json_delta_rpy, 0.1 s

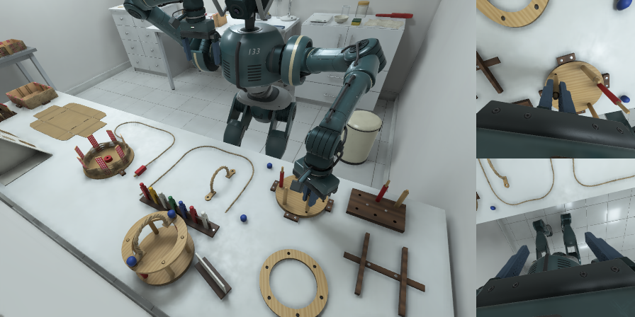R 281 -66 1105, 0 0 -100, 0 -100 0, 110. L 535 418 860, 0 0 -100, -51 -86 0, 12. Base. Camera 955 458 1407, -61 -38 -69, -47 88 -7

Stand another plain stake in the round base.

{"left": {"position": {"x": 0.1, "y": 0.1, "z": -4.2}, "grip": 0.00}}
